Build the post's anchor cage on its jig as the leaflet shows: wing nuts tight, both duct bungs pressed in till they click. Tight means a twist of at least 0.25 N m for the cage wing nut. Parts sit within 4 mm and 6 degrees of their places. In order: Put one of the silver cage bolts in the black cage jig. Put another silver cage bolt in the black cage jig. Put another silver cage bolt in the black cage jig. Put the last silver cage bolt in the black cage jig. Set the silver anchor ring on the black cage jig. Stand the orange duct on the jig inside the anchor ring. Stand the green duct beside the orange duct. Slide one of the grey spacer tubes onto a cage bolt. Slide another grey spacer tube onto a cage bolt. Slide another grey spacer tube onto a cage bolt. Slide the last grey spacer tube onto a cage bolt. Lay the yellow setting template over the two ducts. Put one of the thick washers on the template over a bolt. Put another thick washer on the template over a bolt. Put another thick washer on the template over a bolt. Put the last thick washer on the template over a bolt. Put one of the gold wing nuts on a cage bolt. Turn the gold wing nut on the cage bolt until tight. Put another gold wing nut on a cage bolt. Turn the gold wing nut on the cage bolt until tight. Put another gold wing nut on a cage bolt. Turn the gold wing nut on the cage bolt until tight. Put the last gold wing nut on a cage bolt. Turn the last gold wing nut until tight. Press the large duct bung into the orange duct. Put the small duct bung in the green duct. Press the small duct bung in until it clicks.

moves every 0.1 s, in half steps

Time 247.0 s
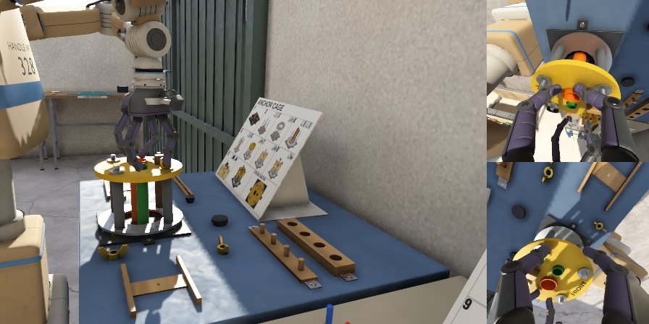C514 R450549443500600500437500422052t500463647i500532646e469458398 L433552477497588452590523538019t500518646i500482646e399469548

R456500538t500505499e477498547
R479498551t500505499
R505498555t500502500
R530498545
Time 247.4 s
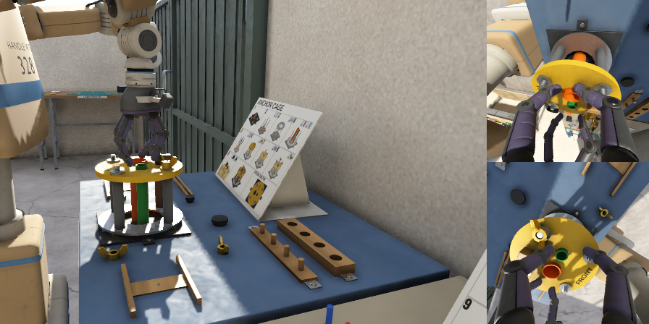C514 R445549453500600500437500422044t500471645i500532646e464458407 L433552477497588452590523538019t500518646i500482646e399469548

R546498527t500498501
R551498500t500496501
R544500475t500494501 Lt500507502
R527500476t500494501
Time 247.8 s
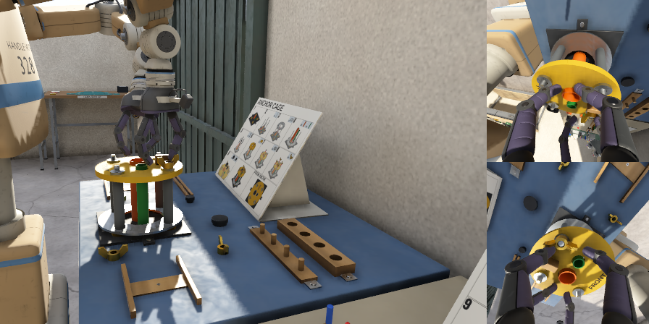C514 R454549455499600500437500422044t500471646i500532646e465458406 L433552477497588452590523537019t500518646i500482646e399469548

R512498487t500494500
Rt500497500
hold
Rt500499500i500495500
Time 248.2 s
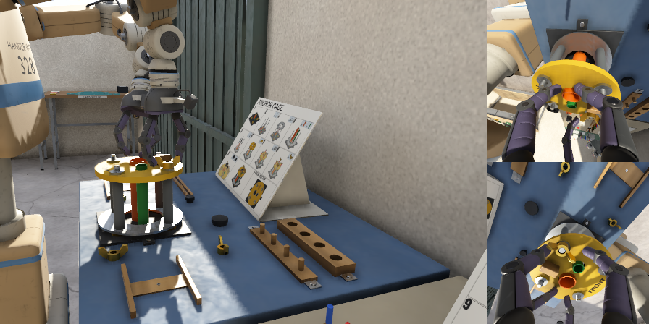C514 R456549454500600500437500422050t500465646i500532646e466458405 L433552477497588452590523537019t500518646i500482646e399469548

R500498500t500501500 Lt500507502
R499498504500500500500t500501500
R499498507500498500500i500495500
R499498507t500503500i500497500
